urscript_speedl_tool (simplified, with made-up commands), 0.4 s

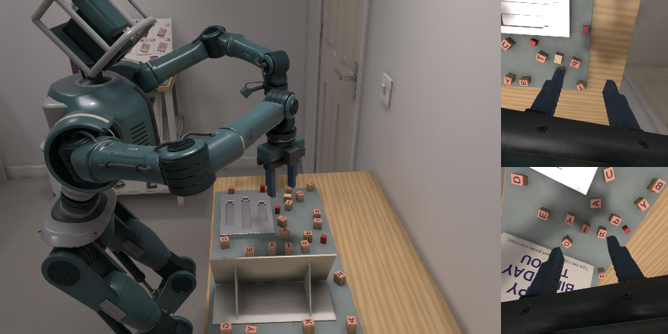R 60 560 926, 2 100 -1, 77 -1 64, 55. L 58 545 1202, 0 100 0, 13 0 99, 50. Base. Camera 751, -1 48 88, 100 3 0

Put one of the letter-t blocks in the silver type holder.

right: speedl(in_tool([-0.205, 0.030, 0.134, 0.04, -0.07, 1.91]), a=5)
right: rq_move(173)
left: speedl(in_tool([-0.076, -0.144, 0.187, 0.00, 0.00, 0.39]), a=5)
left: rq_move(184)
set_base([0.000, 0.000, 0.000])
